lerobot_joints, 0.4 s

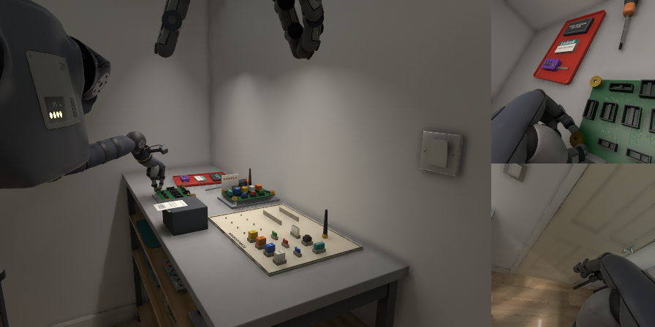R joints 118 73 -77 131 91 -95 58, 400 -270 454, 0 0 -100, 100 0 0, 96, tips 15 -12 123, 21 106 124, 4 106 125, -13 107 122, -28 104 102. L joints -36 22 66 98 31 -63 18, 126 708 43, -1 0 -100, -36 -93 1, 7, tips 16 -31 124, 15 -61 126, 6 -44 65, -10 -41 58, -21 -40 52. Torso joints 819. Base. Camera 389 -574 414, 6 97 -21, 100 -6 0
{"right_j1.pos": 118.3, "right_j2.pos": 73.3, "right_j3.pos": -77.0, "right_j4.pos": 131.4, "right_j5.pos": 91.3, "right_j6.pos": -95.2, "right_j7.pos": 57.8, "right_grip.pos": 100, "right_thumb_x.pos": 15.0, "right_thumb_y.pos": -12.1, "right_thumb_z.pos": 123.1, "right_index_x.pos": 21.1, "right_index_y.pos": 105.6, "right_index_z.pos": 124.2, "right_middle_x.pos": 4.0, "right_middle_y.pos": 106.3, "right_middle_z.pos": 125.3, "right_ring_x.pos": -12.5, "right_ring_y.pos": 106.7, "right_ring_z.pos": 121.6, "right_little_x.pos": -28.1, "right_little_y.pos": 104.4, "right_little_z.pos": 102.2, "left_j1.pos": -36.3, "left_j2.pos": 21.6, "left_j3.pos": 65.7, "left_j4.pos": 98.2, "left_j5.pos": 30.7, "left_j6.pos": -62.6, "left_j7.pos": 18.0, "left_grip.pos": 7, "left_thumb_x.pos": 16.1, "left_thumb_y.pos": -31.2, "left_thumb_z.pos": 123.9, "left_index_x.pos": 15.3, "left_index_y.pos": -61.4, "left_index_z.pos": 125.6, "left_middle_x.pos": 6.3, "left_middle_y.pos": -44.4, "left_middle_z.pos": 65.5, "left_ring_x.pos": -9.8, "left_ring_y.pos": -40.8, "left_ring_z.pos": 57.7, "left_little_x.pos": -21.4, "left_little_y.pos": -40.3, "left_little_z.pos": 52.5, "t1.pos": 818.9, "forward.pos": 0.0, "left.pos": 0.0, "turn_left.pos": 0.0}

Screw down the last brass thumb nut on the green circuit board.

{"right_j1.pos": 118.3, "right_j2.pos": 73.4, "right_j3.pos": -77.0, "right_j4.pos": 131.4, "right_j5.pos": 91.2, "right_j6.pos": -95.1, "right_j7.pos": 57.8, "right_grip.pos": 100, "right_thumb_x.pos": 14.9, "right_thumb_y.pos": -12.0, "right_thumb_z.pos": 123.1, "right_index_x.pos": 21.1, "right_index_y.pos": 105.6, "right_index_z.pos": 124.3, "right_middle_x.pos": 3.9, "right_middle_y.pos": 106.3, "right_middle_z.pos": 125.3, "right_ring_x.pos": -12.6, "right_ring_y.pos": 106.7, "right_ring_z.pos": 121.6, "right_little_x.pos": -28.2, "right_little_y.pos": 104.3, "right_little_z.pos": 102.2, "left_j1.pos": -47.7, "left_j2.pos": 30.6, "left_j3.pos": 65.9, "left_j4.pos": 83.3, "left_j5.pos": 77.2, "left_j6.pos": -56.2, "left_j7.pos": -39.2, "left_grip.pos": 0, "left_thumb_x.pos": 16.4, "left_thumb_y.pos": -43.5, "left_thumb_z.pos": 120.3, "left_index_x.pos": 17.5, "left_index_y.pos": -47.8, "left_index_z.pos": 121.3, "left_middle_x.pos": 6.3, "left_middle_y.pos": -45.4, "left_middle_z.pos": 62.8, "left_ring_x.pos": -9.9, "left_ring_y.pos": -41.1, "left_ring_z.pos": 57.1, "left_little_x.pos": -21.2, "left_little_y.pos": -40.8, "left_little_z.pos": 51.1, "t1.pos": 819.3, "forward.pos": 0.0, "left.pos": 0.1, "turn_left.pos": 0.0}
